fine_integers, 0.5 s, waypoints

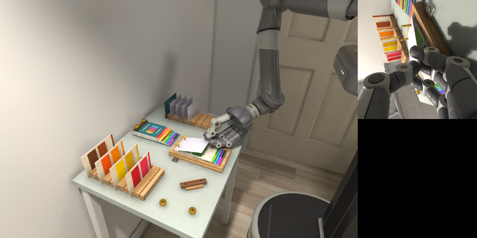R 527 156 61, 67 60 -43, -43 -15 -89, 0, tips 0 -7 175, 30 -4 173, 0 14 179, -30 -2 173. Base. Camera 369 869 599, 32 -79 -53, -93 -37 -1
52674,15576,6126,-17845,9933,-4234,0,0,-716,17459,3034,-394,17335,0,1370,17932,-3034,-184,17324,0,0,0

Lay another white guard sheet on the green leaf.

52680,15583,6128,-17846,9932,-4235,753,0,-1526,17540,3034,1195,17750,0,1544,17744,-3034,1173,17739,-1,0,-2
